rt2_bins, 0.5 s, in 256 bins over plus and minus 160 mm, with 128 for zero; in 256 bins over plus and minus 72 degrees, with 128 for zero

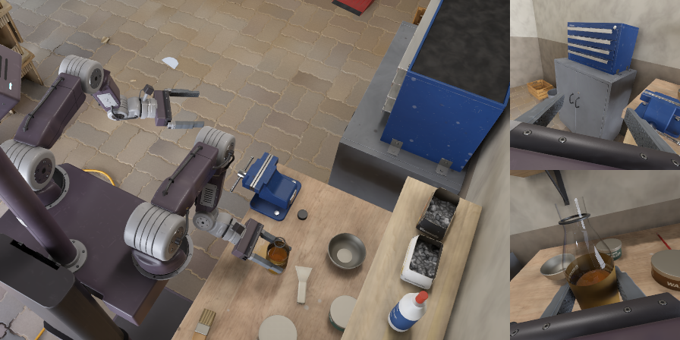R 282 -420 106, 8 -93 -35, -100 -9 1, 61. L 597 54 193, 62 -73 -27, -78 -61 -13, 110. Camera -250 -582 1452, 48 24 -84, 46 -89 1

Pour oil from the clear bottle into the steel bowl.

0 164 108 194 130 123 124 126 128 128 128 128 128 128 0
